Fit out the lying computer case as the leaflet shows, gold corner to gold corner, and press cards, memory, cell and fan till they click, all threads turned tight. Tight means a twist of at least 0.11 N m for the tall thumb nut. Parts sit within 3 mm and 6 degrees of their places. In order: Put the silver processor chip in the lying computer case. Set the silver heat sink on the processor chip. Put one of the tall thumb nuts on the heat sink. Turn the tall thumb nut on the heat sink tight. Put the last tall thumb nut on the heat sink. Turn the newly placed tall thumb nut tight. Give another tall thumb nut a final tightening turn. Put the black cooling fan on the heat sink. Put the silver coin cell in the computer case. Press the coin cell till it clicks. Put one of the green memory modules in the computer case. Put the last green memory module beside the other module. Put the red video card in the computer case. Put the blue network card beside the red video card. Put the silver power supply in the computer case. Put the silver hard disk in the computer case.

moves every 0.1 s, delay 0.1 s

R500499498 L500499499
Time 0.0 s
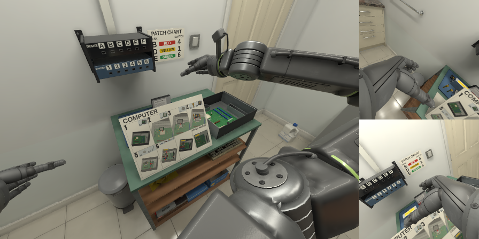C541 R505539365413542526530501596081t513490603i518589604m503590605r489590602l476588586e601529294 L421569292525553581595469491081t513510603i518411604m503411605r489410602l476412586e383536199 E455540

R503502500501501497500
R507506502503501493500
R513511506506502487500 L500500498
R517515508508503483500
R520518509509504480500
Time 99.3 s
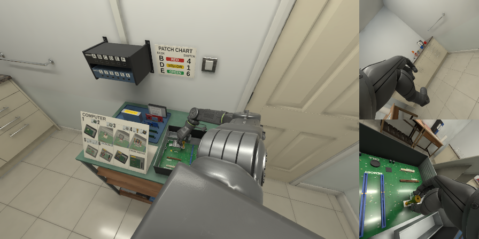C546 R505671369501600500417501445021t512522604i520556605m505556605r492534555l482533550e560590332 L358598224460591513571540442028t513489591i513433592m505464562r492466555l482467550e423596142 E440546

Re499508495
Rt500504500i500498500m500498500e498513491
R500500498500501500500t500505500i500496500m500496500
R500499499500502500500t500505500
R500499499500503500500t500505500i500496500m500496500
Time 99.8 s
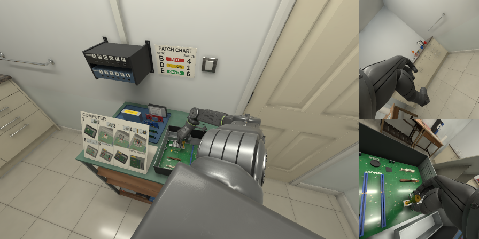C546 R505671369501600500416501445015t512526604i520553605m505553605r492534555l482533550e559594330 L358598224460591514571540442028t513489591i513433592m505464562r492466555l482467550e423596142 E440546

R501499499500508500500t500501500m500496500
R501500499500526500500t500499500i499500500m500498500
R501500499500545500500t501506498i499498499m500499499
R501500499500558500500t501511497i499496499m500498499r500501498l501501498
R502499499501563500500t502514496i499494498m500496498r500500497
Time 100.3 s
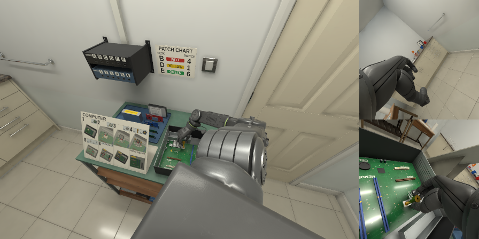C546 R506671369502600500403502477012t512527604i520552605m505551605r492534555l482533550e568593323 L358598224460591514571540442028t513489591i513433592m505464562r492466555l482467550e423596142 E440546

R501499498501563500500t503512496l501500498e526498471
R499499498501562501500t503511497i499492498m500495498r500500498l500500498e516520457
R498498499501562502500t503510497r500500498l500500498
R498498500502564502500r500500498l500500498
R499498500502565501500
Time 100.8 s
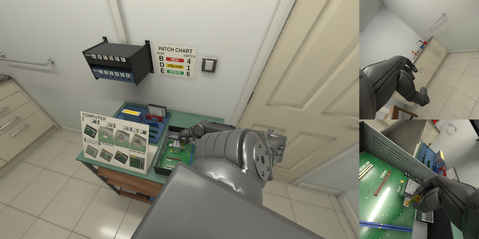C546 R505671368501600498423502564010t510528604i521551605m506550605r492534551l482533546e572604303 L357598224460591513571540442028t513489591i513433592m505464562r492466555l482467550e423596142 E440546

R499498500501566500500t505513496i498495498m499497498r500500498l500501498
R499499499500566499500e432550454
R498499500500562499500e445531479
R498499500501544499500t505513496m500498499r500501498l500501498e467515496
R499498501
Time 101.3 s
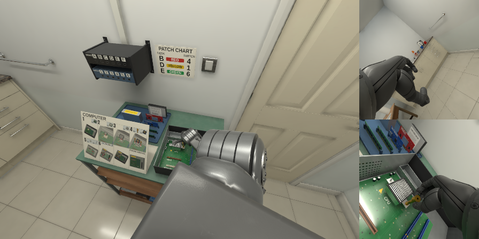C546 R506671369500600498507502600010t510528604i520551605m505549604r492534549l482534544e549623286 L358598224460591514571540442028t513489591i513433592m505464562r492466555l482467550e423596143 E440546

R499498501501508500500
hold
Rt506513496r500501500
R500500500
hold
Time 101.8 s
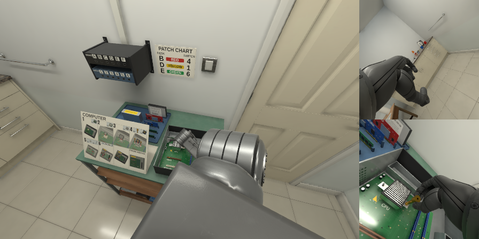C546 R506671369500600499519501598010t511527604i520551605m505549604r492535547l482535543e548624286 L357598224460591514571540442028t513489591i513433592m505464562r492466555l482467550e423596143 E440546

hold
hold
R501500500
hold
hold
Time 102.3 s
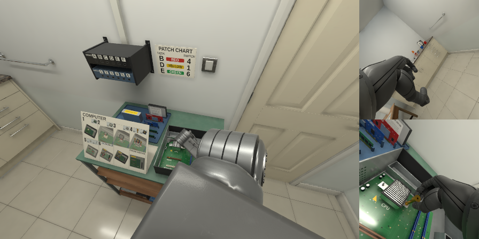C546 R506671368500600499519501598010t512528604i520552605m505549604r492535547l482535543e548624285 L357598224460591514571540442028t513489591i513433592m505464562r492466555l482467550e423596143 E440546

hold
R501500500i499493498m500499500r499501499
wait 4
R499499501500499500500t502507498i499496499m500499500
R498498502500494500500t500501500i500499500m500499500
R498498502500476500500t500499500i500501500m500501500
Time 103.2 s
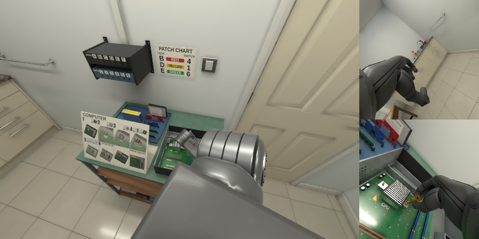C546 R506671368500600499517501598012t512527605i520552606m505549605r491536547l482535542e549624286 L357598224460591514571540442028t513489591i513433592m505464562r492466555l482467550e423596143 E440546

R499499502500456500500t501499500i500502500m500502500
R500500501500442500500t501499500i500503500m500503500e565454539
R501500500500437501500t501499500i500503500m500503500
R502499499500436501500t501499499
R502499499499438501500
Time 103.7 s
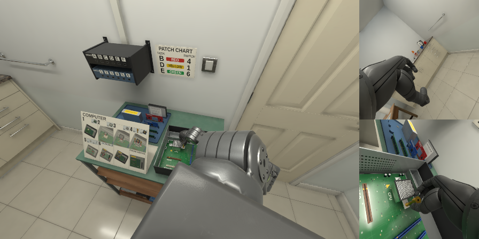C546 R505671369501600500443501582019t513523605i520556605m505553605r491536547l482535542e571604303 L357598224460591514571540442028t513489591i513433592m505464562r492466555l482467550e423596143 E440546

R502499500499452501500t500500499
R502499500499467501500t500499500m500502500r500499504l500499503
R496501497499478501500r500499503e475439563
R497501496500483501500r500498505l501498505e452433570
R501499500501485500500r500500503l500499502
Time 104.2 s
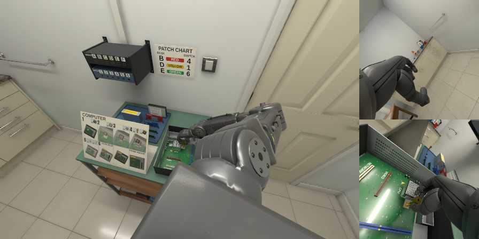C546 R503672367500600499409500540021t513522604i520556605m505555605r491535550l482534546e568573335 L357598224460591514571540442028t513489591i513433592m505464562r492466555l482467550e423596142 E440546

R507496505501486499500t500501500r500501503l500500501
R506495504500485499500r500500502l500500501
R504497500499483500500
R503498498500478500500t499502500l501500501
R502499496500471500500r500499501l501500501
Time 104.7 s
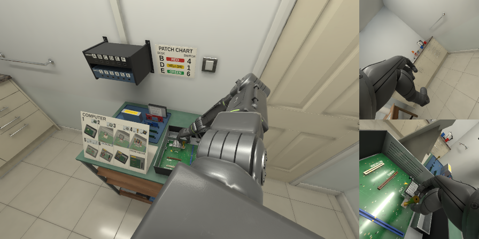C546 R505671369500600501402500517021t513522604i520556605m505555605r491534554l482533548e557563345 L358598224460591514571540442028t513489591i513433592m505464562r492466555l482467550e423596142 E440546

R501500496500466499500
R501500497499461499500r500500501l500500501
R501500498500451499500t500499500m501501501l500500501
R503500499500451499500r500500501
R503500499500465498500
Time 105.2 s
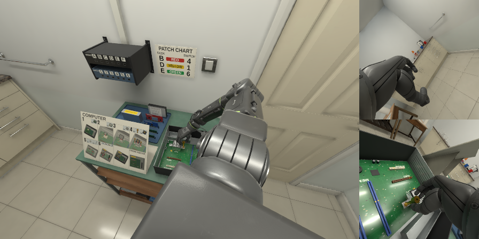C546 R505671368500600500410500457021t512522605i520556605m506556605r491534555l482533549e554570345 L358598224460591514571540442028t513489591i513433592m505464562r492466555l482467550e423596142 E440546

hold
hold
hold
hold
hold
hold
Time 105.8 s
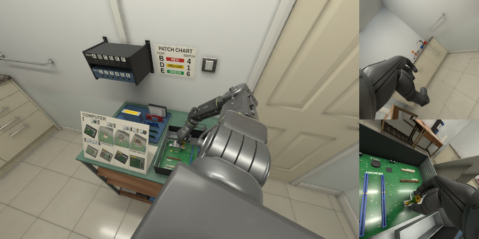C546 R505671369501600500417501444022t512522605i520556605m506557606r491534556l482533549e552572345 L358598224460591513571540442028t513489591i513433592m505464562r492466555l482467550e423596142 E440546

hold
R500499498
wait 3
R501499499500501501500t500502500i500498500m500497500
R501499499500502501500t500506500i500495500m500494500
R501499499500503500500i500495500m500494500
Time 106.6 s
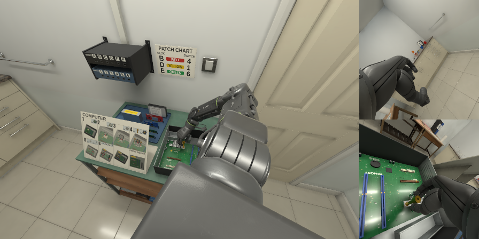C546 R505671368501600500416500445017t512524605i520554606m506554606r491534556l482533549e553572345 L358598224460591513571540442028t513489591i513433592m505464562r492466555l482467550e423596142 E440546

R500499499500506500500t500505500i500494500m500494500
R500499499500523500500t501500500m499499499
R499499500501541501500t501505498i499498499m499497498
R501499500500549500500t501511496i499497498m499495497r500500498l500500499
R501499500500545500500t502515495i499496498m500494497l501500498
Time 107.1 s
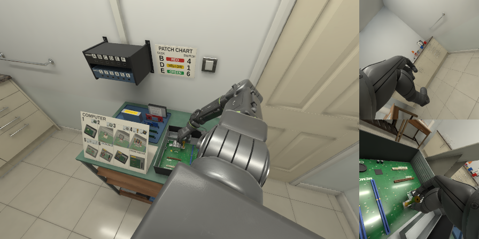C546 R505671368500600500402500481012t512526604i520551605m505549604r491534555l482533549e555566345 L358598224460591514571540442028t513489591i513433592m505464562r492466555l482467550e423596142 E440546

R501499499500539500500i499495498m500496498r500500497
R500499499500534500500i499494498l501501498
R499500498500530499500r500500498l501500498e514501492
R498501497500527500500t503511497i499495498m500497499r500500498l500500498
R500500498500526500500t504513496r500500498l500500498e550544453
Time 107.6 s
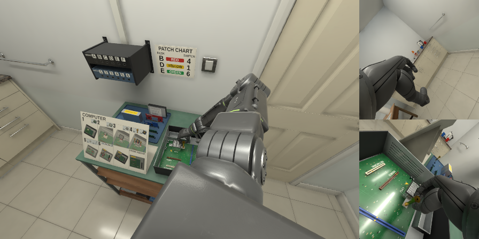C546 R504672368501600500405501531011t509525604i520548604m505548604r492534552l483533546e559565343 L357598224460591513571540442028t513489591i513433592m505464562r492466555l482467550e423596142 E440546

R503498499500526500500t507515496i500499500r500500498l500500498
R503497500500528500500r500500498
R501498500501539501500m500496498r500501498l500501498
R500499500501552501500i499496499m500494498r500501498
R500499500501561500500
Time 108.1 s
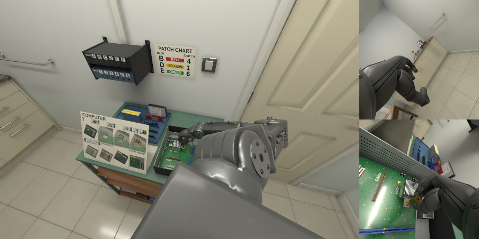C546 R505671368501600498431502573011t512527604i520551605m505550605r492534548l482534543e575595311 L357598224460591513571540442028t513489591i513433592m505464562r492466555l482467550e423596142 E440546

R499499500501565500500
R498499500501566500500i499494498r500501499l500501500e434565443
R498499500502561500500
R498499500502542500500
R498499500501522500500
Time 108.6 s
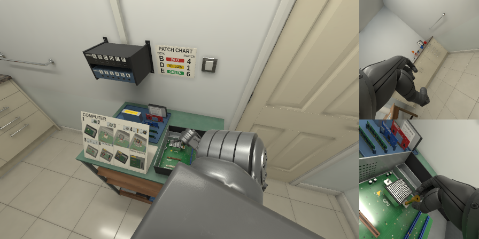C546 R506671368500600499513501599011t513527604i520551605m506549605r492535547l482535543e552622288 L358598224460591514571540442028t513489591i513433592m505464562r492466555l482467550e423596143 E440546

hold
hold
hold
R498499500501499500500t502508498i499496499m499496498r500501500
R499499500501494500500t500502500i500499500m500499500r500501500
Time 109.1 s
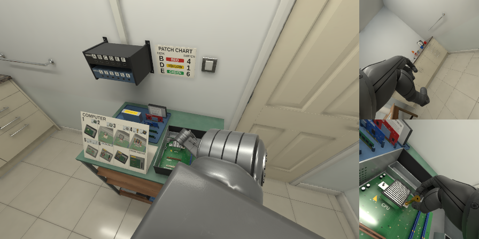C546 R505671368500600499519501598011t513527604i520551605m505550605r492536547l482535543e549623287 L357598224460591514571540442028t513489591i513433592m505464562r492466555l482467550e423596143 E440546

R499499500501476500500t500499500i500501500m500501500r500499500
R500500500500457500500t501499500i500502500m501501500r500499500e550470523
R500500500500442500500t501499500i500502500m500502500
R501500499500437501500t501498500i500503500m500502500
R501499499500436501500t500497500i500503500m500503500
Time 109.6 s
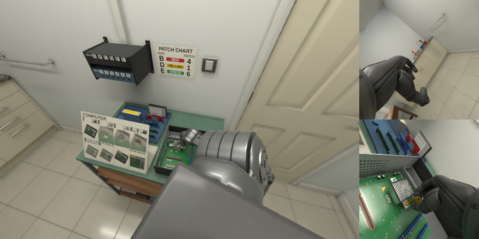C546 R505671369502600500459501591017t513524605i521554606m505553606r492535547l482535543e568610298 L357598224460591514571540442028t513489591i513433592m505464562r492466555l482467550e423596143 E440546

R501499499499439501500
R501499500499452501500t500499500i500502500m500503500r500500501l500499501
R501499501499467501500i500501500r500498502l500500502
R498500498499477502500r500499505l500498504
R498500499500481501500t499500500l500499502
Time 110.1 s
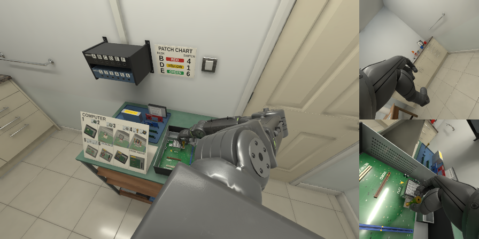C546 R504671367500600499411501545022t513522605i520556606m506556606r492534550l482535545e571576330 L357598224460591513571540442028t513489591i513433592m505464562r492466555l482467550e423596142 E440546

R502498501501482500500r500500503l501499504
R506496505501483499500r500500502l501499503
R506495502500482500500r500500502
R503497498499477500500t500502500
R503499497499471499500r500500502l500500501
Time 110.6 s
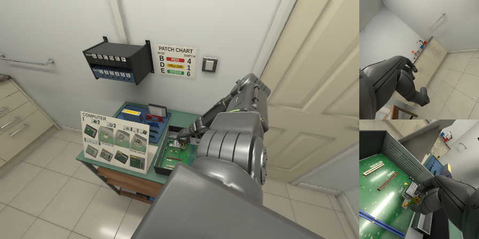C546 R505671369500600501402499518022t513522605i520556606m505556606r492534554l482533549e557563345 L358598224460591513571540442028t513489591i513433592m505464562r492466555l482467550e423596142 E440546

R502500497499467499500
R502501497500462499500
R501500498500453499500
R502500498500450499500t500499500
R503500499500463499500
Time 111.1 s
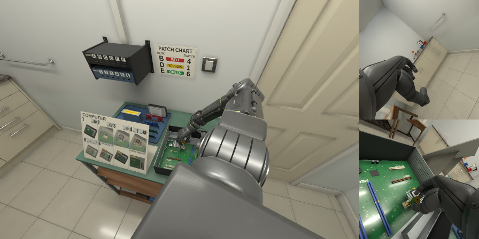C546 R505671368500600500409500459021t513523605i520556606m505556606r492534556l482533550e554570345 L358598224460591514571540442028t513489591i513433592m505464562r492466555l482467550e423596142 E440546

hold
hold
R500499499
hold
Rt500505500i499495500m500495500
R500499499500501500500t500506500i499494500m500494500
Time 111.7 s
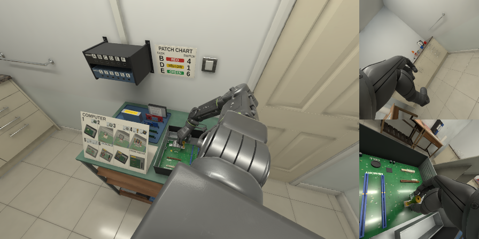C546 R505671368500600500417500444022t513522605i520556606m505556606r492534556l482533550e552572345 L358598224460591514571540442028t513489591i513433592m505464562r492466555l482467550e423596142 E440546

R500499499501502500500t500506500i500494500m500494500
R500499499501503500500i500493500m500494500
R500499499500510500500t500505498i500497498m500497498
R500500499500528500500t501510496i499496497m499496497r500500498l500500498
R500499499500544500500t501515495i498495498m499495497
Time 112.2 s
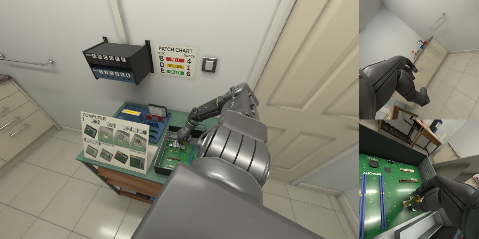C546 R505671368501600500413501451012t512526605i521550606m506551606r492534555l482533550e554570345 L358598224460591514571540442028t513489591i513433592m505464562r492466555l482467550e423596142 E440546

R501499499500548500500t502515495m500496498r500500497l501500498
R501498499500543500500t503514496l501500498
R500499499500538500500i499494498r500500498
R499499499500534500500t503513496r500500498l500500498e511496495
R499500498500531500500
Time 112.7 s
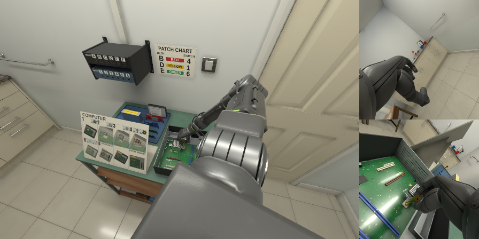C546 R505671369500600500401500513011t512527605i520551606m506549605r492533552l483533547e557563345 L357598224460591513571540442028t513489591i513433592m505464562r492466555l482467550e423596142 E440546

R500500497500528500500m500498499r500500498l500500498
R501499499500527500500e547541454
R502498500500526500500t505514496i500497499r500500498l500501498
R501498500501534501500
R501498500501546501500t505514496m499496499r499501499e518593407
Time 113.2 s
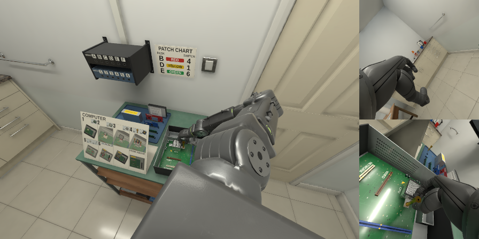C546 R505671368501600498414502552011t511527604i520550605m506551605r492533549l482534544e573580326 L357598224460591513571540442028t513489591i513433592m505464562r492466555l482467550e423596142 E440546

R500498500502557500500
R500498500501563500500
R499499500502565500500t504512496i498494498m500495498r500501499l500501499e446575433
R499499501501566500500
R499499500501553500500
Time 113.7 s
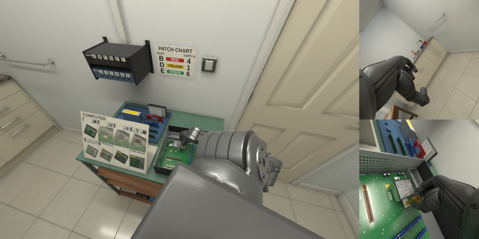C546 R506671368500600498482502598011t513528604i520551606m505551605r492535548l482535543e561616293 L357598224460591513571540442028t513489591i513433592m505464562r492466555l482467550e423596143 E440546

R499499500501532500500
hold
hold
hold
hold
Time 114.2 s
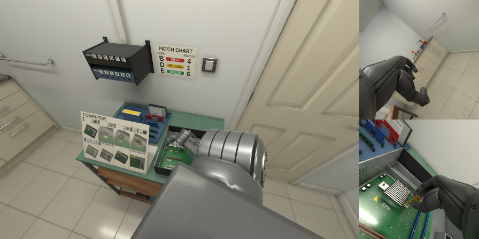C546 R506671368500600499519501598011t513528604i520551606m505551605r492535547l482535543e552622289 L358598224460591514571540442028t513489591i513433592m505464562r492466555l482467550e423596142 E440546

hold
hold
R500498502
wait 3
R500499501501499500500t502509497i499496498m500498499r500501500
R500499501501494500500t501503500i500499500m500499500
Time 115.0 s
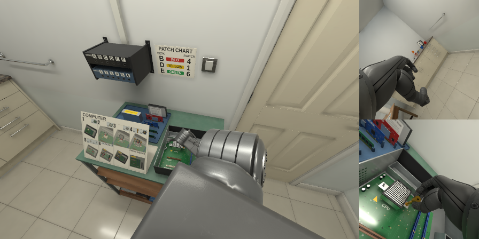C546 R505671369500600499519501598011t513527604i520550605m505550605r492535547l482535543e552622289 L357598224460591514571540442028t513489591i513433592m505464562r492466555l482467550e423596143 E440546

R500499501500476500500t500499500i500501500m500501500r500499500
R500499501500456500500i500502500m500502500r500499500e548467524
R501499500500442500500t501499499i500503500m500502500
R502499499500436501500t500499499i500503500m500503500
R502499499500435501500t500498499i500503500m500503500
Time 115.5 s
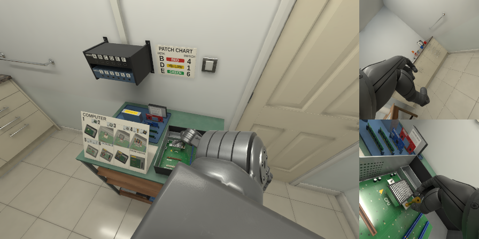C546 R505671369501600500469501595017t513523605i520553605m505552605r492535547l482535543e570607301 L357598224460591514571540442028t513489591i513433592m505464562r492466555l482467550e423596143 E440546

R501500499499437501500t500498500
R501500500499450501500t500499500i500502500m500502500r500500502l500499501
R501499500499464501500r500499503l500498505
R500500500500474501500t500501500r500499506l500499504
R500499500501478500500e449446555
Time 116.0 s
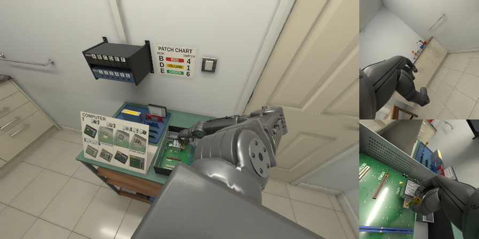C546 R504672368500600499411501546022t513522604i520556605m505556605r492534550l482533546e568572335 L357598224460591513571540442028t513489591i513433592m505464562r492466555l482467550e423596142 E440546

R503497502501479500500l500500501
R505495502500478500500l500500501
R504496500499472500500r500500501l500500501
R503498498499467499500t499503500l500500501
R502500497499464499500t499501500l501500502
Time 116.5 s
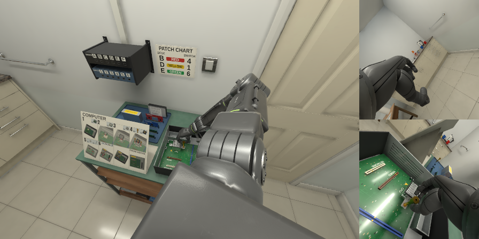C546 R505670369499600501401499511022t513522604i520556605m505556605r492533554l482533548e557564345 L358598224460591514571540442028t513489591i513433592m505464562r492466555l482467550e423596142 E440546

R502500497500457499500
R502500498500448499500r500500501
R502500498500454499500
R502501499500471498500
R501500499
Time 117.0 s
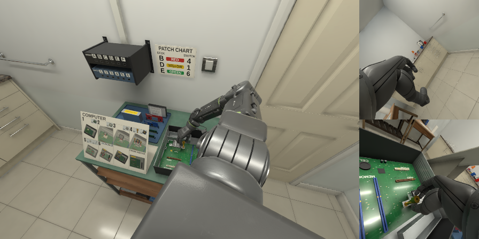C546 R505671369500600500414500449021t512522604i520556605m505556605r492533555l482533549e553572345 L358598224460591513571540442028t513489591i513433592m505464562r492466555l482467550e423596142 E440546

hold
hold
hold
hold
hold
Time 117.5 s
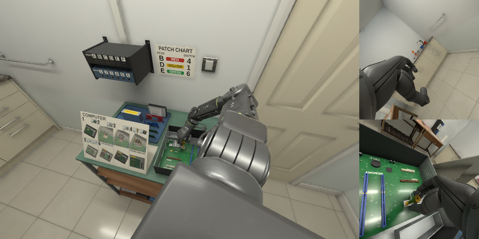C546 R505671369501600500417501444021t512522604i520556605m505556605r492533555l482533550e553572345 L358598224460591513571540442028t513489591i513433592m505464562r492466555l482467550e423596142 E440546

R500500498
hold
R501499497
R501499498
hold
hold
